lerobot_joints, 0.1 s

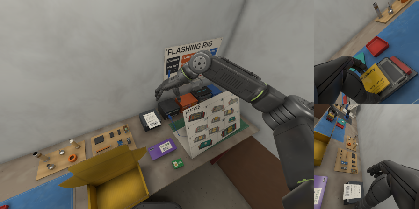R joints 77 38 -67 98 96 -71 -24, 508 -56 1096, 0 0 -100, 17 99 0, 81, tips 13 -10 103, 18 89 104, 3 90 105, -11 90 102, -24 88 86. L joints 107 133 -145 52 -24 43 90, -14 694 805, -2 -7 -100, -91 -41 4, 54, tips 13 -6 105, 20 -72 106, 5 -72 105, -9 -36 47, -18 -35 43. Torso joints 786. Base. Camera 132 1 1457, 69 -1 -72, -2 -100 0
{"right_j1.pos": 76.9, "right_j2.pos": 37.5, "right_j3.pos": -67.3, "right_j4.pos": 97.9, "right_j5.pos": 95.7, "right_j6.pos": -71.5, "right_j7.pos": -23.6, "right_grip.pos": 100, "right_thumb_x.pos": 12.5, "right_thumb_y.pos": -10.4, "right_thumb_z.pos": 103.3, "right_index_x.pos": 17.7, "right_index_y.pos": 89.1, "right_index_z.pos": 104.2, "right_middle_x.pos": 3.3, "right_middle_y.pos": 89.7, "right_middle_z.pos": 105.3, "right_ring_x.pos": -10.5, "right_ring_y.pos": 90.0, "right_ring_z.pos": 102.2, "right_little_x.pos": -23.6, "right_little_y.pos": 87.9, "right_little_z.pos": 85.7, "left_j1.pos": 107.3, "left_j2.pos": 133.1, "left_j3.pos": -144.6, "left_j4.pos": 52.1, "left_j5.pos": -24.2, "left_j6.pos": 43.2, "left_j7.pos": 89.6, "left_grip.pos": 67, "left_thumb_x.pos": 13.3, "left_thumb_y.pos": -5.5, "left_thumb_z.pos": 104.8, "left_index_x.pos": 19.5, "left_index_y.pos": -71.9, "left_index_z.pos": 105.5, "left_middle_x.pos": 4.6, "left_middle_y.pos": -71.6, "left_middle_z.pos": 105.4, "left_ring_x.pos": -8.5, "left_ring_y.pos": -36.2, "left_ring_z.pos": 46.8, "left_little_x.pos": -18.4, "left_little_y.pos": -35.2, "left_little_z.pos": 42.6, "t1.pos": 785.9, "forward.pos": 0.0, "left.pos": 0.0, "turn_left.pos": 0.0}

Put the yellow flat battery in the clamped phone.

{"right_j1.pos": 76.8, "right_j2.pos": 37.5, "right_j3.pos": -67.4, "right_j4.pos": 97.9, "right_j5.pos": 95.7, "right_j6.pos": -71.4, "right_j7.pos": -23.6, "right_grip.pos": 100, "right_thumb_x.pos": 12.5, "right_thumb_y.pos": -10.3, "right_thumb_z.pos": 103.3, "right_index_x.pos": 17.8, "right_index_y.pos": 89.0, "right_index_z.pos": 104.3, "right_middle_x.pos": 3.3, "right_middle_y.pos": 89.6, "right_middle_z.pos": 105.3, "right_ring_x.pos": -10.6, "right_ring_y.pos": 89.9, "right_ring_z.pos": 102.2, "right_little_x.pos": -23.7, "right_little_y.pos": 87.8, "right_little_z.pos": 85.8, "left_j1.pos": 109.0, "left_j2.pos": 134.0, "left_j3.pos": -143.4, "left_j4.pos": 51.4, "left_j5.pos": -27.7, "left_j6.pos": 43.9, "left_j7.pos": 90.9, "left_grip.pos": 48, "left_thumb_x.pos": 13.3, "left_thumb_y.pos": -16.6, "left_thumb_z.pos": 104.5, "left_index_x.pos": 19.1, "left_index_y.pos": -67.2, "left_index_z.pos": 105.6, "left_middle_x.pos": 5.3, "left_middle_y.pos": -65.9, "left_middle_z.pos": 104.4, "left_ring_x.pos": -8.6, "left_ring_y.pos": -36.4, "left_ring_z.pos": 46.8, "left_little_x.pos": -18.1, "left_little_y.pos": -35.2, "left_little_z.pos": 42.5, "t1.pos": 786.8, "forward.pos": 0.0, "left.pos": 0.1, "turn_left.pos": 0.0}
